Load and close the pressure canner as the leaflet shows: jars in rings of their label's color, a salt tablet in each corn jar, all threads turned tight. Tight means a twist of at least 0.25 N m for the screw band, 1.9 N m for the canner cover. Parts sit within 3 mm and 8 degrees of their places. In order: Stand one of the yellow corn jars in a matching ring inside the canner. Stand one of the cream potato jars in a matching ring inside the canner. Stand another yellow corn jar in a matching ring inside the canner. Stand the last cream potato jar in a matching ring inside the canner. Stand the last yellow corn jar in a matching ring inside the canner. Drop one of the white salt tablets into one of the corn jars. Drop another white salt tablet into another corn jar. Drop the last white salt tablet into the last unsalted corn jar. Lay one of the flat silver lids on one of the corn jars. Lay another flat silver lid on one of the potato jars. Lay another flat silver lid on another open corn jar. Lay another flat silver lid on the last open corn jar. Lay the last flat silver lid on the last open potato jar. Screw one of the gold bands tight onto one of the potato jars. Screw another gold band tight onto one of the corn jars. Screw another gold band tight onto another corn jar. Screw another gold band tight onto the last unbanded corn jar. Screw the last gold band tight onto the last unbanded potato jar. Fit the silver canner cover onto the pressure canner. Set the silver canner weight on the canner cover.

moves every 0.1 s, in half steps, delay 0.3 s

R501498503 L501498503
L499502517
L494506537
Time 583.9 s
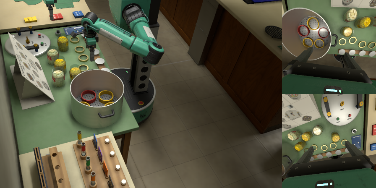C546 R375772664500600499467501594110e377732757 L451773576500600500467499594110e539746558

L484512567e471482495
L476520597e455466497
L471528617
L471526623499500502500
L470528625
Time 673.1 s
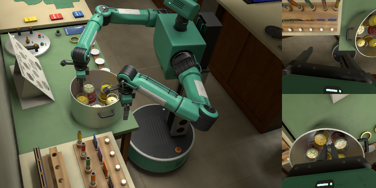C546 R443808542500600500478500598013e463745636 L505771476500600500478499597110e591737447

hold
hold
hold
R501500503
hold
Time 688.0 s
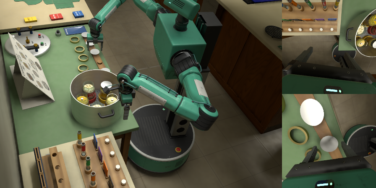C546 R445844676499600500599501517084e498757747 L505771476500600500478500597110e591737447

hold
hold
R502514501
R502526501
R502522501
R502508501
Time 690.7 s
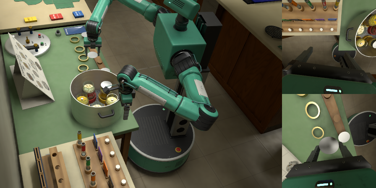C546 R447816624499600500598501518066e470744713 L505771476500600500478500597110e591737447

R506450390
R505460385
R506470384
R506482384
R506498388e499500385
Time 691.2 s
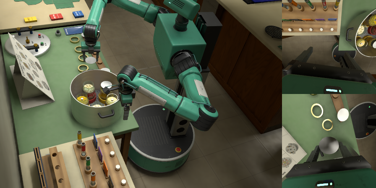C546 R449802594499600500598501518066e461736686 L505771476500600500478499597110e592737447

R503542413
R502580444499498502500
R500582476
R500558496
R501528503
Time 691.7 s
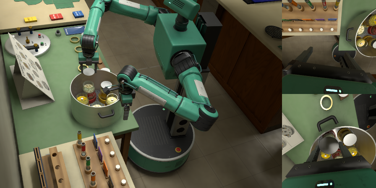C546 R450802564500600500598500518066e460736656 L506771476500600501478499597110e591737447

hold
hold
hold
hold
hold
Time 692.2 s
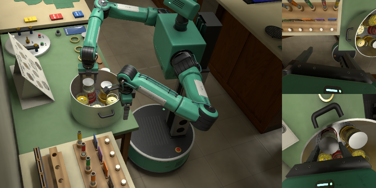C546 R450815560499600500598501518066e459744652 L505771476500600500478499597110e592737447

R502498505
R501498507
hold
hold
hold
R502514501
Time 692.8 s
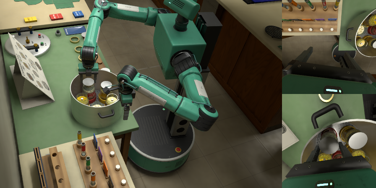C546 R450815561499600500598501518066e459744652 L505771476500600501478499597110e592737447

R502528501
R502522501
R502508501498500499513
hold
hold
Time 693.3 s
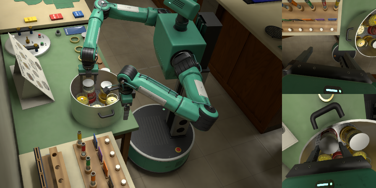C546 R450818561499600500598501518066e459745652 L506771476500600501478499597110e591737447

R501498503
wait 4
R502498501
hold
R504498502
hold
hold
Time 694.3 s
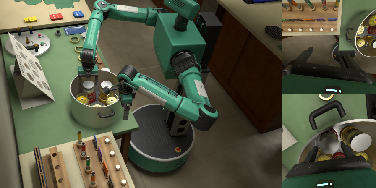C546 R450820560500600499598501518079e459746652 L505771476500600501478499597110e592737447

R501474503
R501448507
R500418524
R496404547500500500505
R492428582
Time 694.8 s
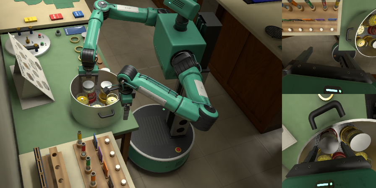C546 R450818560500600499598501518079e459745652 L505771476500600501478499597110e592737447

R488472614e503480601
R485504630
R488518629
R489528627503498499500
R488534625
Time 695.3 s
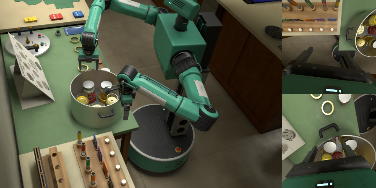C546 R448801577499600499598501518084e460736670 L506771476500600501478499597110e591737447

R489538623e528520604
R488540625500500500500e535522603
R488538625e543524602
R488540625e548524596
R486538624
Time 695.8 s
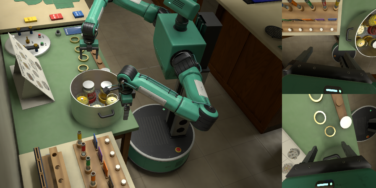C546 R444809610499600500598501519084e465740701 L505771476500600501478499597110e592737447

R487538622
R489538623
R489538623
R487540622e561518564
R487540622500498500500
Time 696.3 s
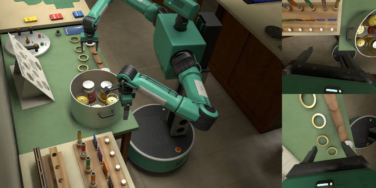C546 R440819643499600499598501519084e479747727 L505771476500600501478499597110e592738447

R487538622
R487540622
R488544618
R490548610
R493546581e524508514
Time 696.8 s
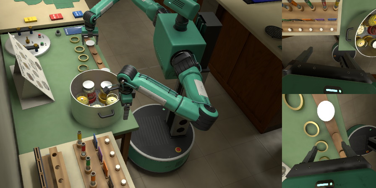C546 R436830676499600499598501520084e496753745 L505771476500600501478499597110e591738447

R496538547
R497522521
hold
hold
hold
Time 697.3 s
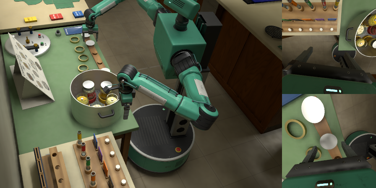C546 R433843701499600499598501520084e505757752 L505771476500600500478500597110e591737447

hold
hold
R502498496
hold
R501498498
hold
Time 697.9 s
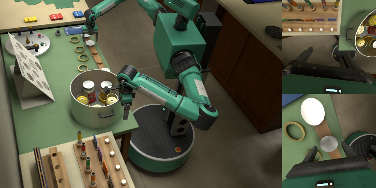C546 R433844702499600500598501520084e506757752 L505771476500600500478500597110e591737447

hold
R502512501
R501524503
R499520502
R500508500
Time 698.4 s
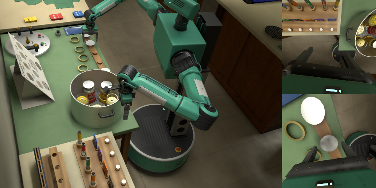C546 R433844701499600500598501520084e505757752 L505771476500600500478500597110e591737447

hold
R503498499500500500479
hold
R502498501
hold
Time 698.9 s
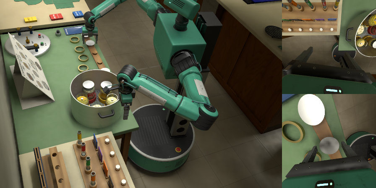C546 R433848701499600500598501520084e504758751 L505771476500600500478500597110e591737447

R503496499
R503478493499492502497
R503458479499484502500
R505440447500480500500
R507434415501476498500
R508438393500476500500e452476466
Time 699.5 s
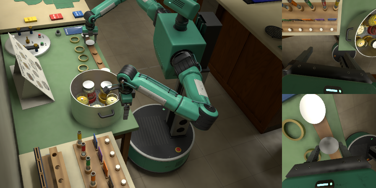C546 R433845700499600499597501524066e505758751 L505771476500600500478500597110e591737447

R511448383500478500500e438474453
R510454381500478500500e434480447
R510458381500476500500e434480442
R510458381500476500500e432478433
R512456382500476500500e436476430
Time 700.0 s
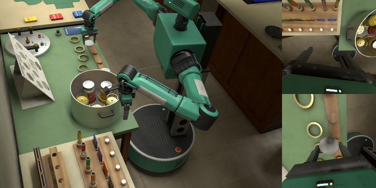C546 R435829675499600500590501544066e496753745 L505771476500600500478500597110e591737447

R510456381500476500500e436476421
R509458383500476500500e438480416
R509456383498476499500e442480411
R510458381498476499500e449474407
R509456383499476502500
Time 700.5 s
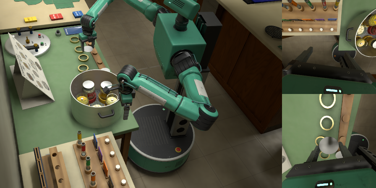C546 R437818642499600500578501563066e479747727 L505771476500600500478500597110e591737447

R509456383499476502500
R509458383498480499500
R510460381498480499500
R510464381500476500500e475482384
R508470380499470502500e481486381
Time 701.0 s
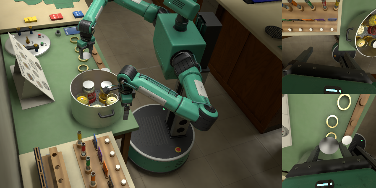C546 R439807610499600500562501578066e465740702 L505771476500600500478499597110e591738447

R509482378499472502500e486498379
R509494378500476500500e494506378
R510498376498476499500
R510500376497476501500
R510500376497476501500
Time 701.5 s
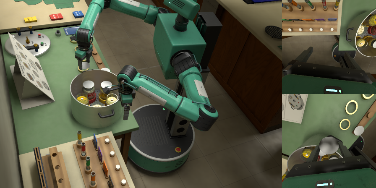C546 R442800576499600500542500591066e459737671 L506771476500600500478499597110e592737447

R508506380499476502500
R507534395499478502500
R506562417499484502500
R503566457497492501500
R500554487
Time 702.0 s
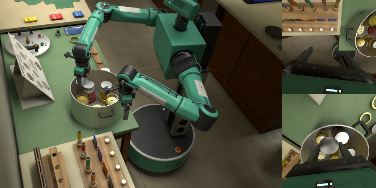C546 R444801543500600500521500598066e463741637 L505771476500600500478500597110e591737447

R498530504
R500510504
hold
hold
hold
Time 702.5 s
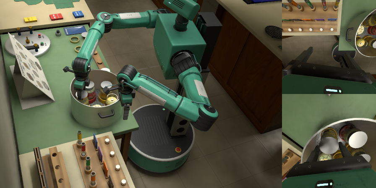C546 R445815534500600499515501599066e466750625 L505771476500600500478500597110e591737447

hold
R502498505
R501498507
hold
hold
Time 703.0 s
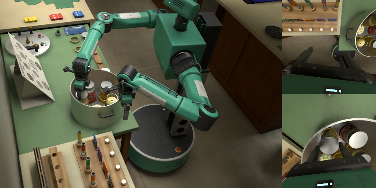C546 R445815534500600499515501599066e466750625 L505771476500600501478499597110e591737447

hold
R504514502
R504528502
R501524503
R501508503500500500513
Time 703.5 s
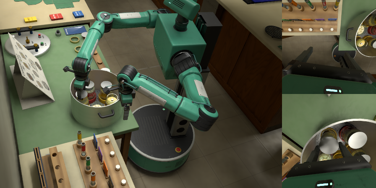C546 R444815534499600499515501599066e466750626 L505771476500600501478499597110e591737447

hold
hold
hold
hold
hold
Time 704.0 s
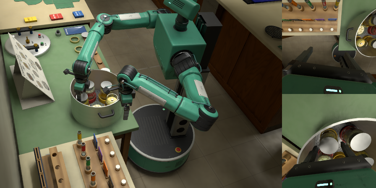C546 R445819534500600499515501599079e466752625 L505771476500600501478499597110e591737447

R500478504500504500500
R500452509500508500500
R499422530500516500500
R496410556500524500505e487442551
R491430589500526500500
R488462614500526500500
R487486626500524500500
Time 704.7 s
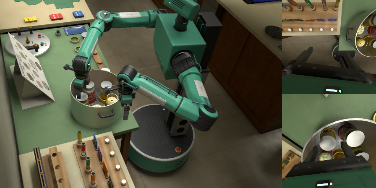C546 R444810537500600499522501598079e465747628 L505771476500600501478499597110e591737447

R486496628500522500500
R489502627501524498500
R489504627501526498500
R487510626501524498500e507496612
R487518626501522498500
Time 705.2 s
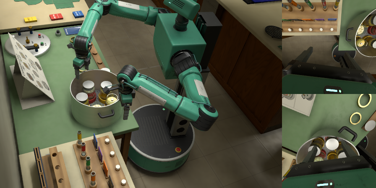C546 R441800565499600499543502590084e459738657 L505771476500600501478499597110e591737447

R488524625502522501500
R486528624502520501500
R487528622501520498500
R488530625501520498500
R489532623500522500500e538516593
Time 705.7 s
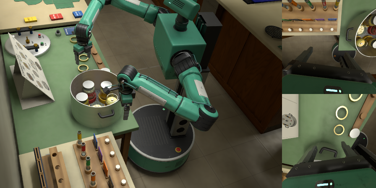C546 R437804599499600499562501578084e462738688 L505771476500600501478499597110e592738447

R487532622500522500500
R488530620500522500500
R489532623500522500500
R487530622500522500500
R486530619502520501500e550518563
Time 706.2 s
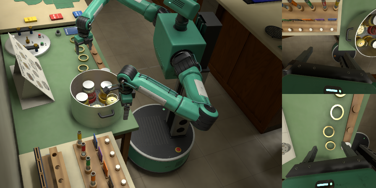C546 R433813631499600499576501565084e471743715 L505771476500600501478499597110e592737447

R488530620502522501500e553514561
R488530620500522500500e550514553
R488530620500522500500
R488532620500522500500
R487532622500522500500
